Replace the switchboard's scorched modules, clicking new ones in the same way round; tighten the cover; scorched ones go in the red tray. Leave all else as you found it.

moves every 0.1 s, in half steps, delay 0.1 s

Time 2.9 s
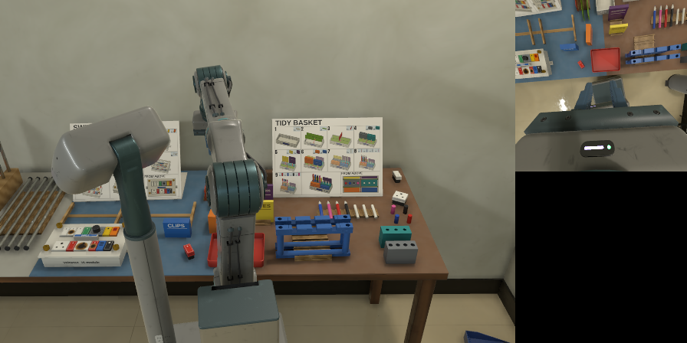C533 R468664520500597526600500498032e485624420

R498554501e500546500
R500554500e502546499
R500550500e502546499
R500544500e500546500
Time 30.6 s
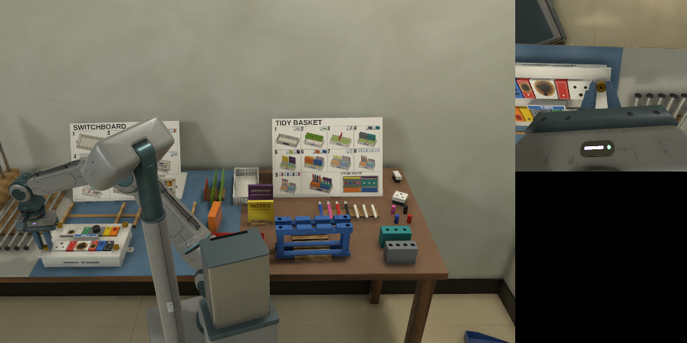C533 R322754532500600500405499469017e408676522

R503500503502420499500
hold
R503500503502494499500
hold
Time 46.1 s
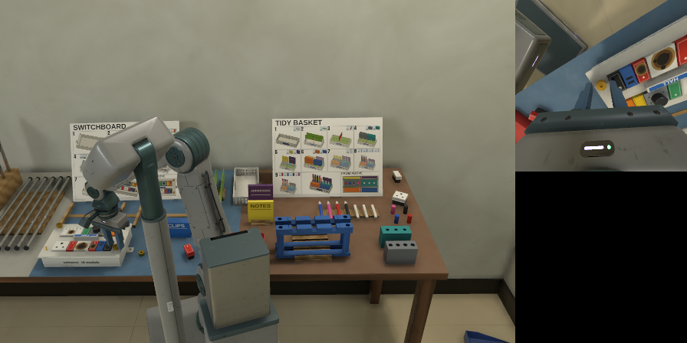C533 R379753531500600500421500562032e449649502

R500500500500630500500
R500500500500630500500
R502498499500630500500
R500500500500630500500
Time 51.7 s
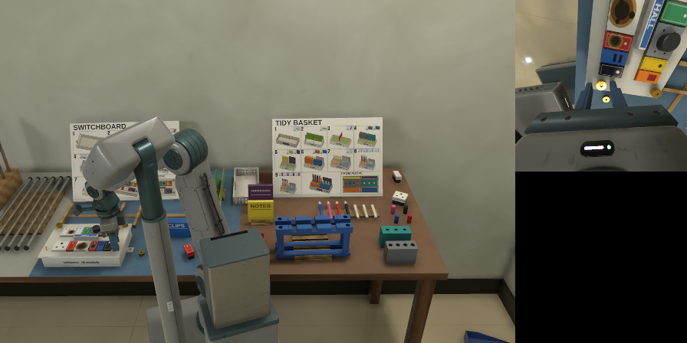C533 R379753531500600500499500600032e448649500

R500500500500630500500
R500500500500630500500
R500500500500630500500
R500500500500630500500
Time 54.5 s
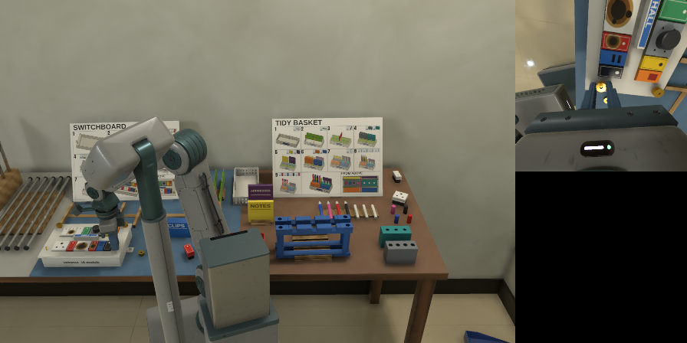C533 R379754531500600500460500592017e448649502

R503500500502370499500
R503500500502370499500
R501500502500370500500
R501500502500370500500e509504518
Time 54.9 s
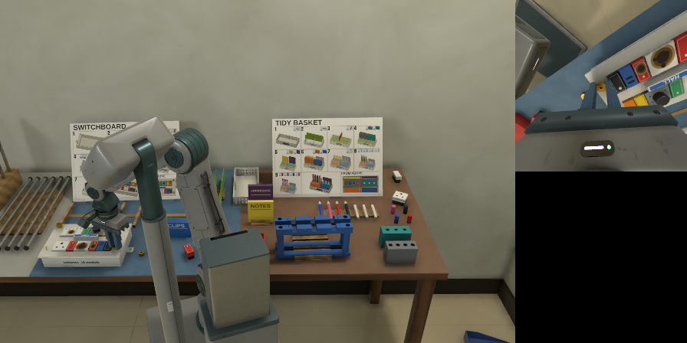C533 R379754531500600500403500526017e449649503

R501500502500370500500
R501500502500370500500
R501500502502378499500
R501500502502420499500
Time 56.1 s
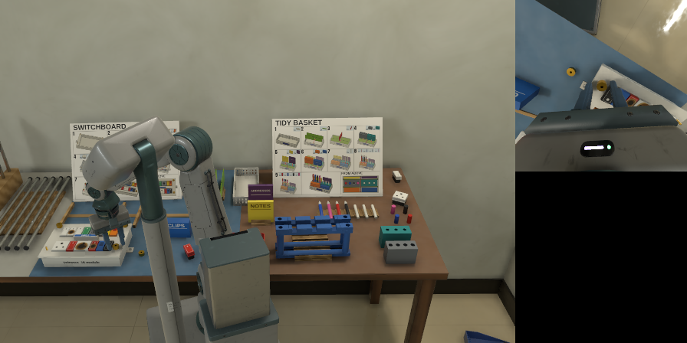C533 R379753531500600500406500466032e451650505

R499498498500630500500
R500500500500630500500
R500500500500630500500
R502500499500630500500
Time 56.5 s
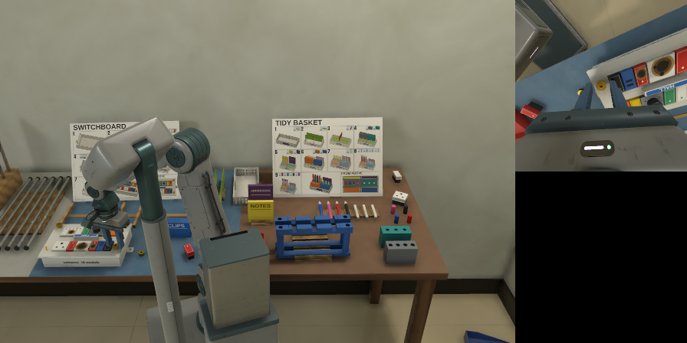C533 R379753531500600500415500552032e450649503

R500500500500630500500
R500500500500630500500
R500500500500630500500
R500500500500630500500
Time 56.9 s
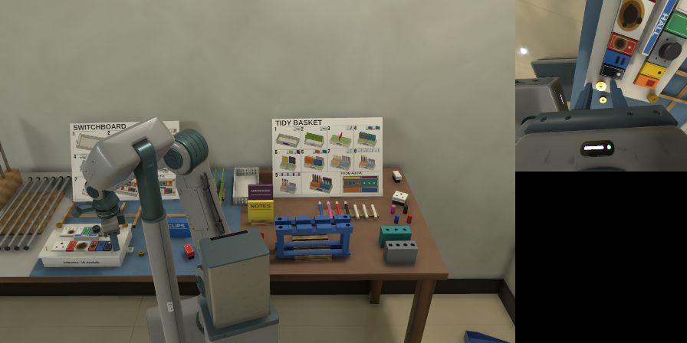C533 R379753531500600500487500599032e449649501

R501500502500630500500
R500500500500630500500
R502500499500630500500
R500500500500630500500
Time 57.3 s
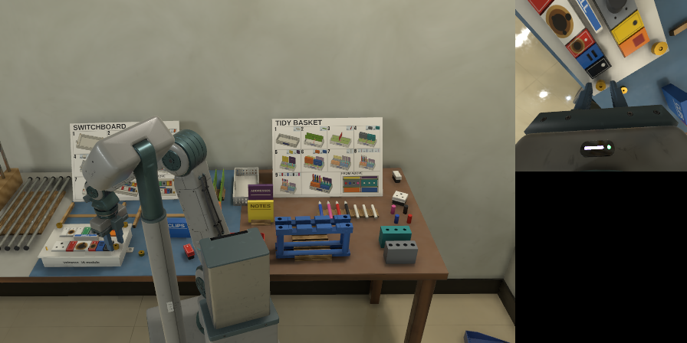C533 R379753531500600500570500572032e448649499

R500500500500630500500
R500500500500630500500
R500500500500630500500
R500502500501630502500
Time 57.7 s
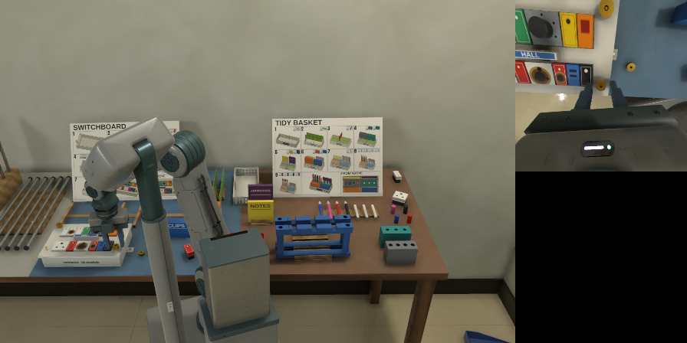C533 R379753531500600500600500490032e447649498

R500504500501630502500
R502504499500630500500
R500502500500630500500
R500500500500614500468
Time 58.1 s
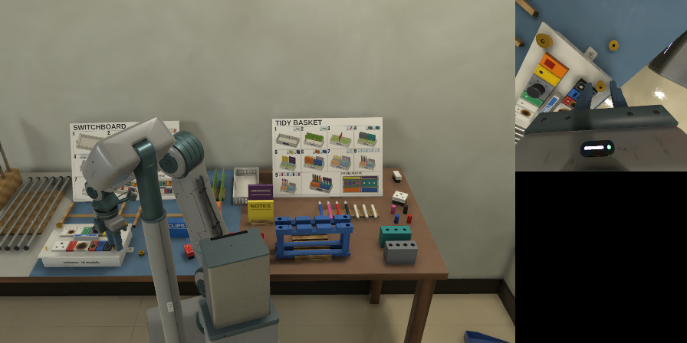C533 R379754531500600500555499416032e446649497

R500500500501530502500
R500500500500438500500
R500500500500382500500
R500498500500370500500
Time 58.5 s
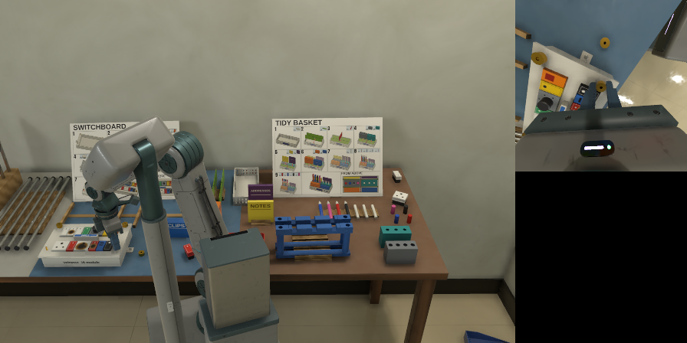C533 R379754531500600500568500427019e446649497

R500498500500368500500
R502498499500370500500
R502498499500370500500
R502498499500370500500
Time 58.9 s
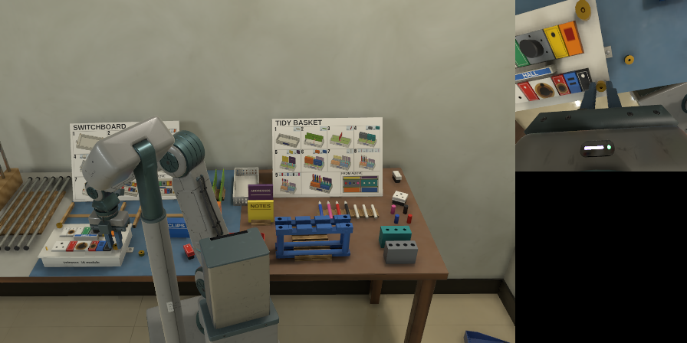C533 R379754531500600500600500508019e447649498

R502498499500370500500
R502498499500370500500
R502498499500370500500
R502498499500370500500
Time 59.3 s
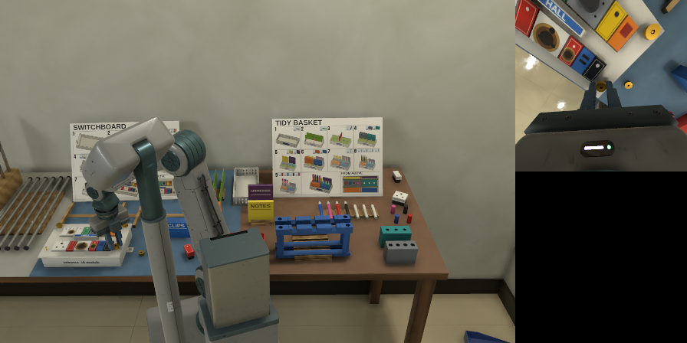C533 R379754531499600500556500583019e448649500

R503498500500370497500
R503498500502370499500
R503498500500370500500
R503498500500370500500
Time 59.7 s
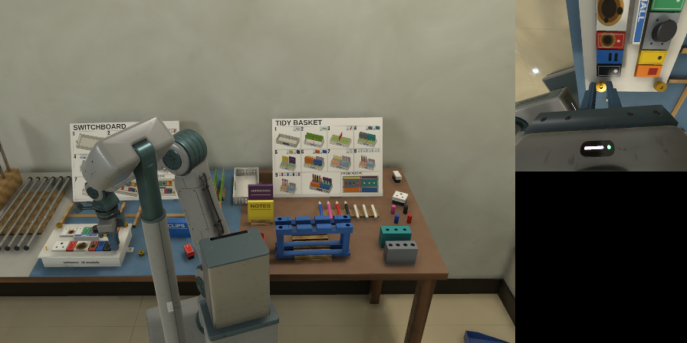C533 R379753531499600500470500595019e448649501

R503498500502370499500
R503498500502370499500
R503498500502370499500
R501498502500370500500e508502519
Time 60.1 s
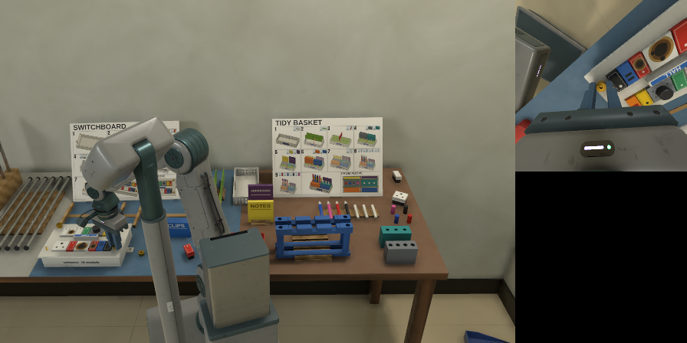C533 R379753531500600500407500536019e449649503

R501498502500370500500
R501498502500370500500
R501498502502370499500
R501498502500378500500
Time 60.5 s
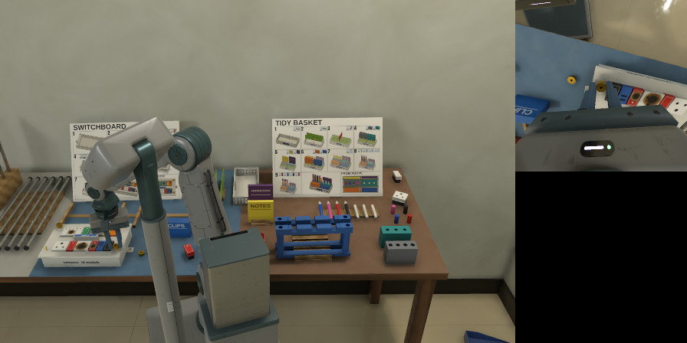C533 R379753531500600500413500450019e451650507

R501498502500418500500
hold
hold
hold
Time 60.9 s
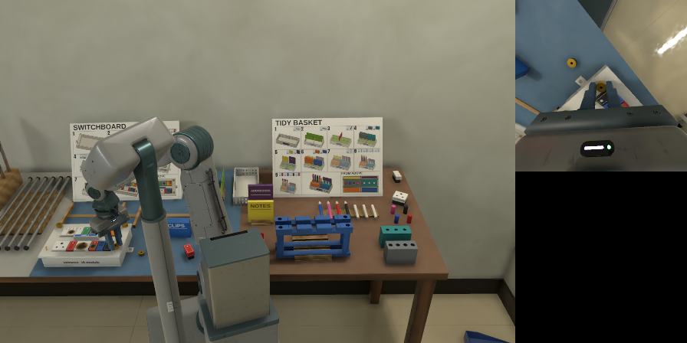C533 R379753531500600499437499422019e452650508

R501498502502550499513
R501496502500600500500
R500494500500630500500
R500496500500630500500
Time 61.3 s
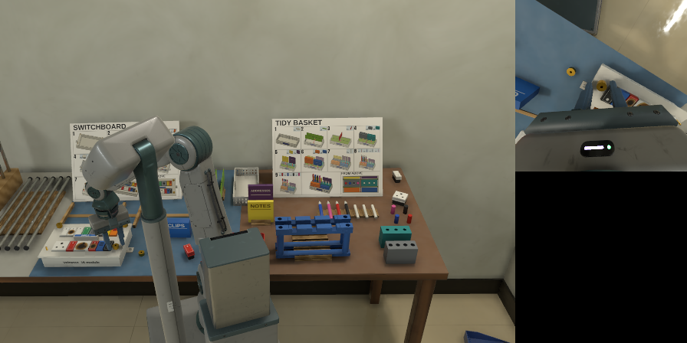C533 R379753531500600499406500466032e451650506

R500498500500630500500
R502500499500630500500
R502500499500630500500
R500500500500630500500
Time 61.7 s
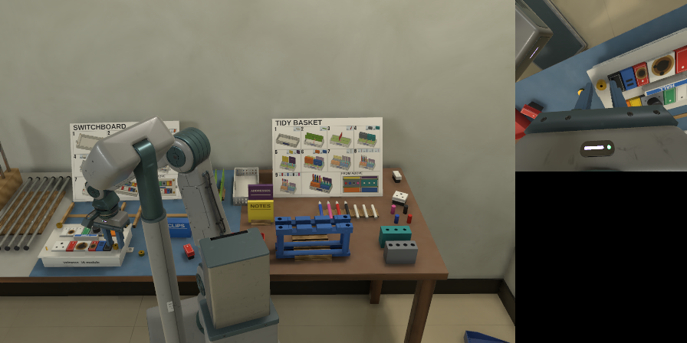C533 R379753531500600499415500552032e450649503

R500500500500630500500
R500500500500630500500
R500500500500630500500
R500498500500630500500
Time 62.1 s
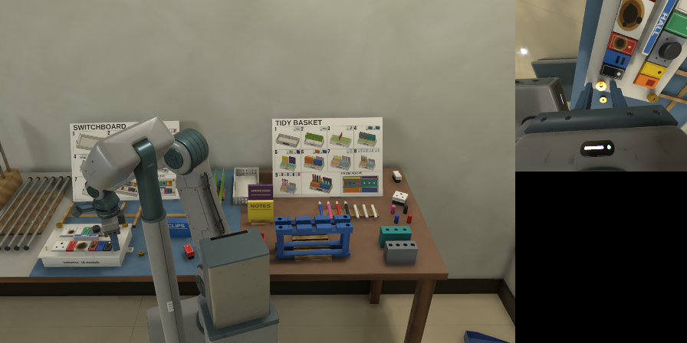C533 R379753531500600500488500599032e449649501

R500498500500630500500
R500500500500630500500
R500502500500630500500
R500500500500630500500
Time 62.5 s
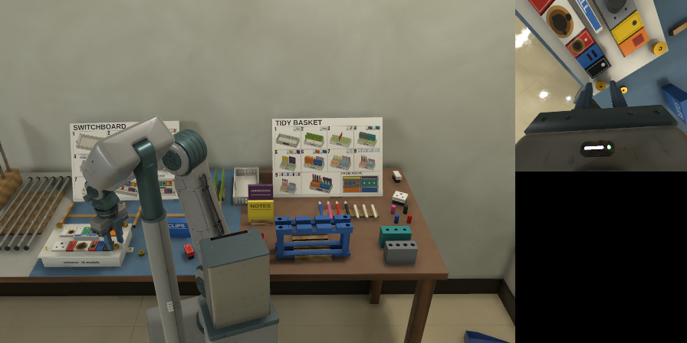C533 R379753531500600500570500572032e448649499

R500500500500630500500
R500500500500630500500
R500502500500630500500
R502502499500630500500
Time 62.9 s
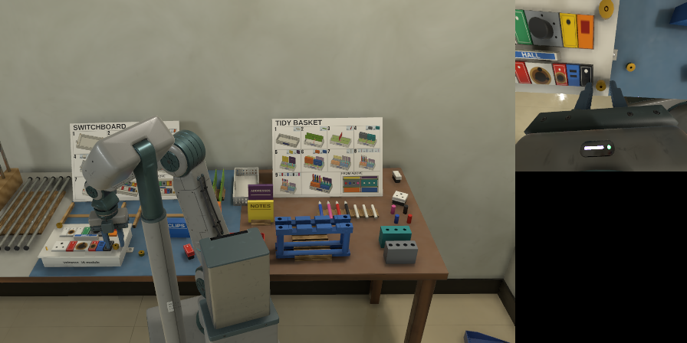C533 R379753531500600500600500490032e447649498

R500502500501630502500
R500502500501630502500
R500502500500630500500
R500502500498614501468
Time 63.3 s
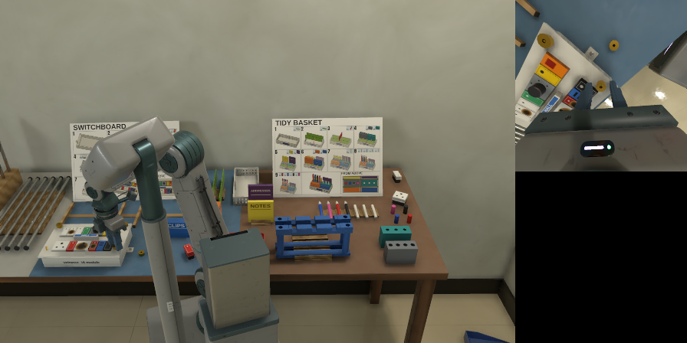C533 R379753531500600500555500416032e446649497

R500500500500530500500
R500500500500438500500
R500500500500382500500
R500500500500370500500
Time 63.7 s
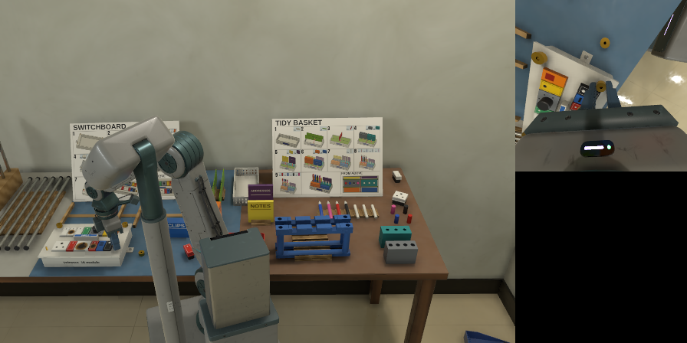C533 R379753531500600500569500427018e446649498

R502500499500370500500
R502500499500370500500
R502500499500370500500
R502500499500370500500
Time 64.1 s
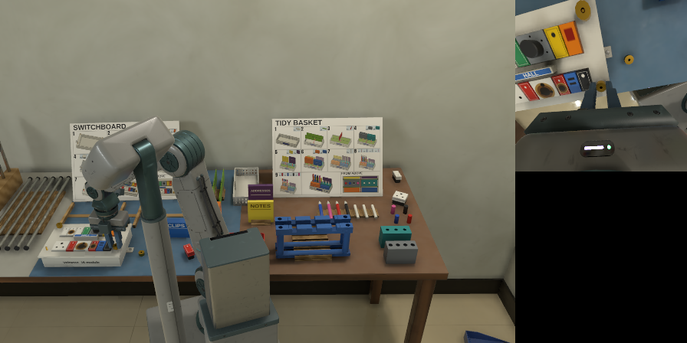C533 R379753531500600500600500508018e447649498

R502500499500370500500
R502500499499370498500
R502500499499370498500
R502500499500370500500
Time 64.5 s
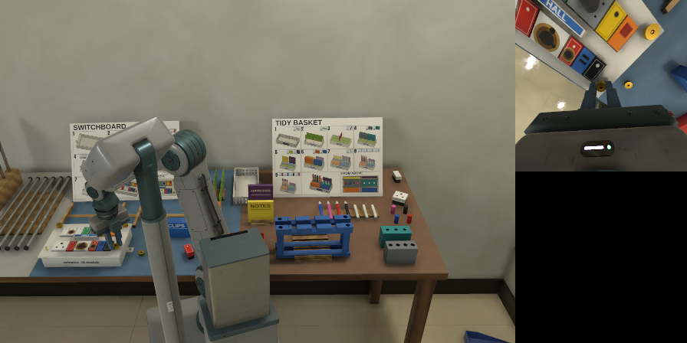C533 R379753531500600500556501583017e448649500

R503500500500370500500
R503500500502370499500
R503500500502370499500
R503500500502370499500
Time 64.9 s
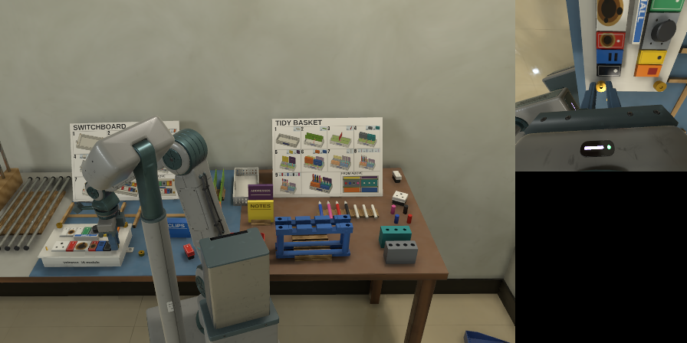C533 R379753531499600500470500595017e449649501

R503500500500370497500
R503498500500370497500
R503498500500370500500
R503496500500370500500
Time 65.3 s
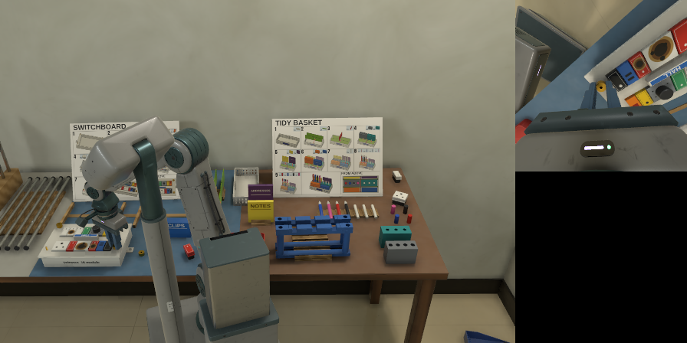C533 R379753531500600500407500536017e449649503

R501494502500370500500e510502515
R500492500502370499500
R501494502500370500500
R500494500500378500500
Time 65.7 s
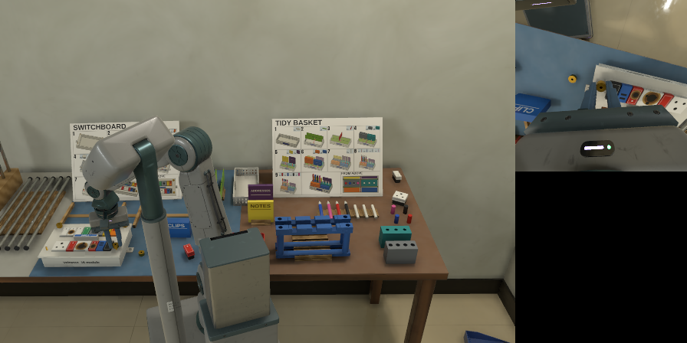C533 R379752531500600500413500450017e451649506

R501496502499420498500
R500498500500466500500
R500500500500494500500
hold
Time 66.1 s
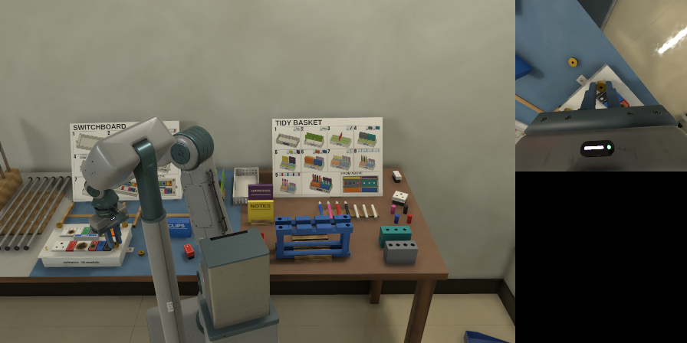C533 R379752531500600500437500423017e452650507

hold
R502486499
R504474499500506500500
R517466496500530500500
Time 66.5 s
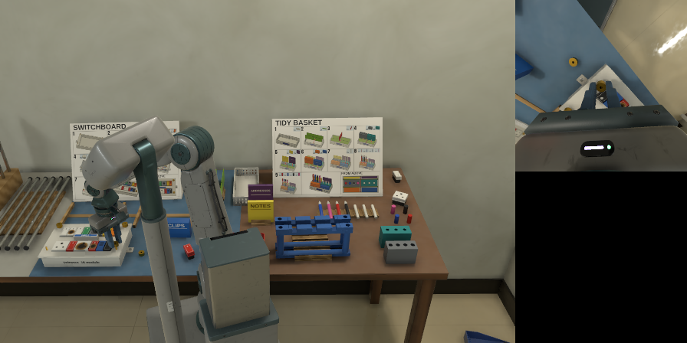C533 R379749531500600500436500423017e453649505

R532468492500560500500
R546476491500590500500
R552486489500608500500
R554494490500616500500
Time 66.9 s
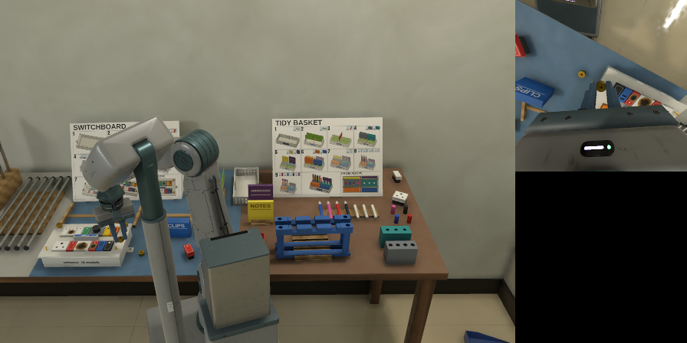C533 R387745529500600500405500469017e457646492

R554496487500618500500
R555502489499620498500
R554508490499620498500
R551518490499618498500e506502447
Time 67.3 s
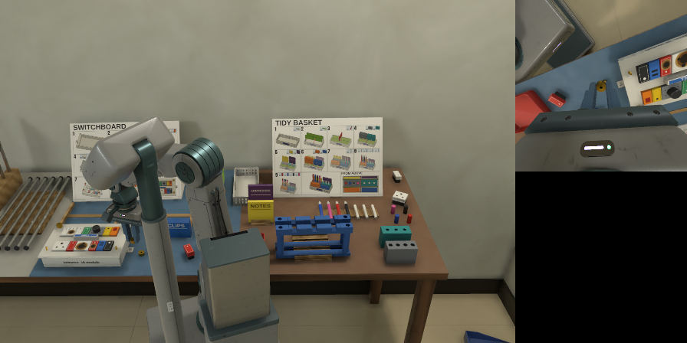C533 R398745527500600500413500549017e460646479

R545528489500618500500e498504453
R537538491500620500500
R527546496500620500500
R519550498500618500500
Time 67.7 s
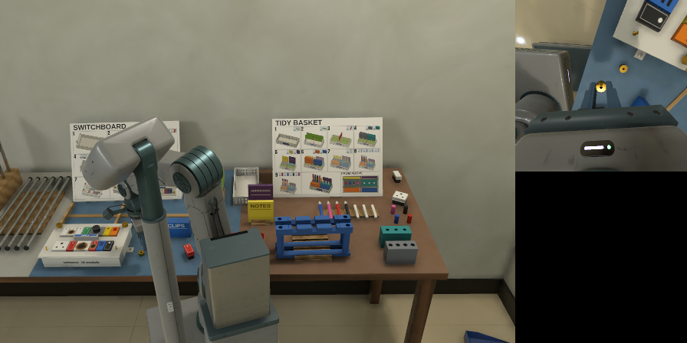C533 R406752525500600500476500597017e459646473

R512554498500616500500
R504554499500596500500
R500554500500572500500
R500544500500540500500
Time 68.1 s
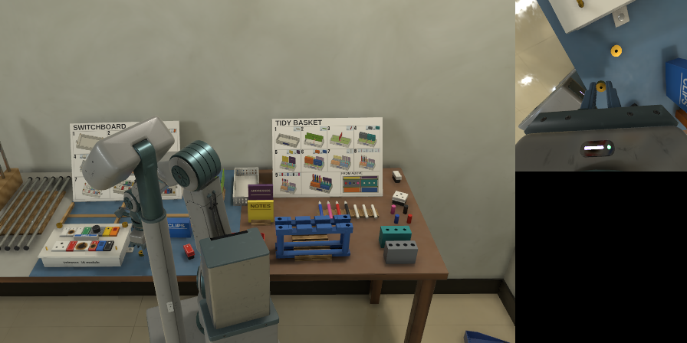C533 R407763525500600500542500591017e458646483

R500534500
R500518500
R498506501500500500515
hold
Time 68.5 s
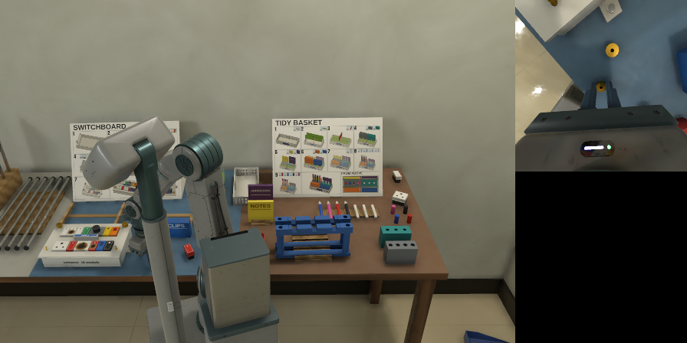C533 R407767525500600500548500588026e459646489

hold
hold
hold
hold
R502488499
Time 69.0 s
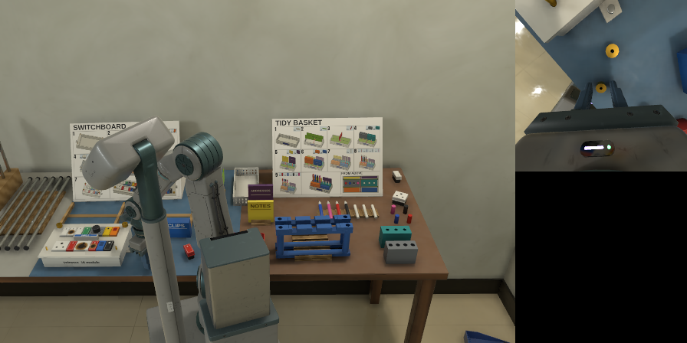C533 R407767525500600500548500588032e459646490

R502478499500504500500
R500476500500524500500
R500480500500550500500
R500482500500582500500e490502462
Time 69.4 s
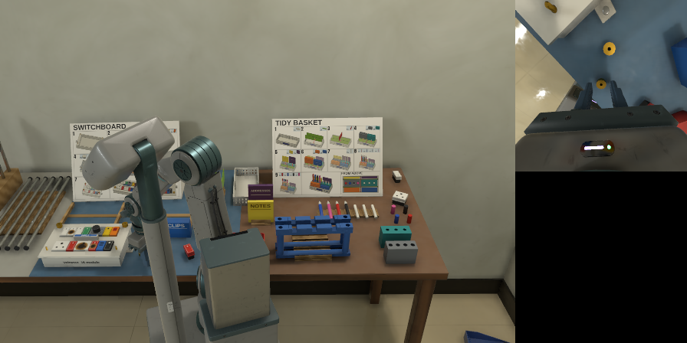C533 R407763525500600500561500579032e458646483

R500482497500608500500
R500484500500622500500
R500482500500620500500
R500482500500604500500e477508452
